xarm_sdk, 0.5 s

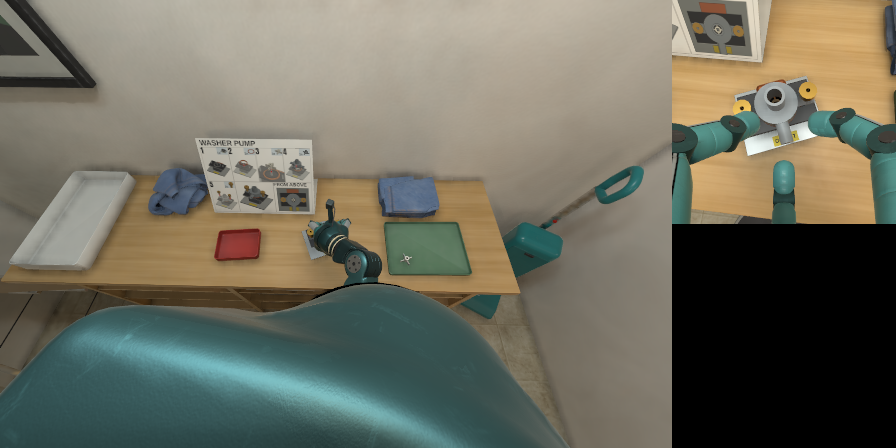R 421 195 215, 55 33 -77, 8 -94 -34, 44, tips 0 -30 152, 26 15 152, -26 15 152. Base. Camera 101 26 884, 45 21 -87, 41 -91 0
arm.set_servo_cartesian([420.5, 194.8, 214.9, -155.9, -32.7, -8.6])
arm.set_gripper_position(252)
arm.move_thumb(0.0, -30.2, 152.4)
arm.move_index(26.2, 15.1, 152.2)
arm.move_middle(-26.1, 15.1, 152.3)
base.move(0.0, 0.0, 0.0)

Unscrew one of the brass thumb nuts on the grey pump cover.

arm.set_servo_cartesian([414.1, 196.4, 217.6, -156.0, -33.2, -8.6])
arm.set_gripper_position(251)
arm.move_index(26.2, 15.3, 152.6)
arm.move_middle(-26.1, 15.3, 152.6)
base.move(-1.6, 0.0, 0.2)
